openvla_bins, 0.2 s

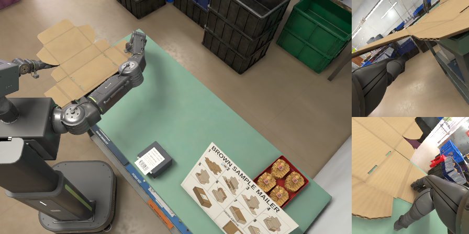R -252 -355 1625, 3 58 81, -57 -66 49, 81, tips 13 -11 103, 17 90 104, 4 89 105, -10 90 102, -23 87 86. L -711 -268 1643, 15 37 92, -59 78 -22, 24, tips 47 -87 62, 22 -118 85, 4 -129 86, -15 -122 82, -34 -103 72. Base. Camera 2084, 4 -48 -88

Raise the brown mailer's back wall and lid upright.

127 129 128 128 128 128 255 128 128 128 128 128 128 128 128 128 128 128 128 128 128 128 127 128 127 128 128 128 76 128 128 128 128 128 128 128 128 128 128 128 128 128 128 128 128 128 128
